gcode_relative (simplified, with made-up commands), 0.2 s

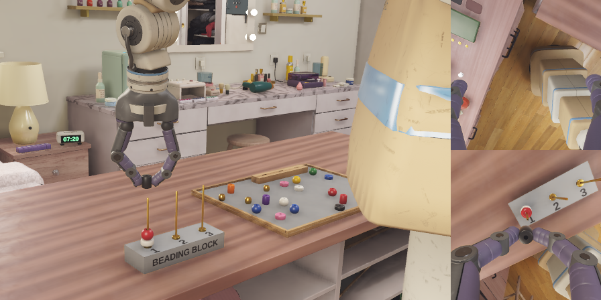R 449 -115 153, 9 -15 -98, -85 -53 0, 11, tips 0 -14 146, 0 14 146. L 454 282 307, 0 0 -100, 0 -100 0, 126, tips 0 75 146, 0 -74 147. Base. Camera 55 604 410, 33 -91 -25, -93 -35 4

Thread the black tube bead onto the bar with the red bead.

T1 G91 G1 X-0.7 Y-1.8 Z-1.0 A0.0 B0.0 C0.0 S0.0
